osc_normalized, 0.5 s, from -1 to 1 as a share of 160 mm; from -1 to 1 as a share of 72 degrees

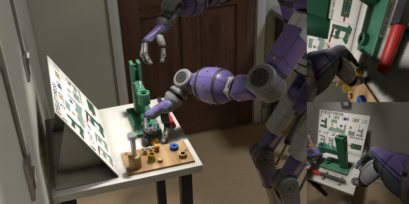R 472 -212 164, 0 47 -88, 100 0 0, 30, tips 15 25 125, 21 69 125, 4 70 125, -12 70 122. L 565 99 19, 21 52 -83, -92 38 1, 21, tips 15 -22 125, 15 -71 125, 6 -44 74, -10 -40 66. Base. Camera 832 1398 904, -18 -86 -49, -97 24 -7

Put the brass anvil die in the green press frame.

[0.000, 0.000, 0.000, 0.000, 0.000, 0.000, 0.37, 0.000, 0.000, 0.000, 0.000, 0.000, 0.000, 0.000, 0.000, 0.000, 0.000, 0.000, 0.000, 0.000, 0.000, 0.000, 0.000, 0.000, 0.000, 0.76, -0.001, -0.048, 0.000, 0.001, 0.031, -0.001, 0.000, 0.000, 0.000, 0.000, 0.000, 0.000, 0.000, 0.000, 0.000]
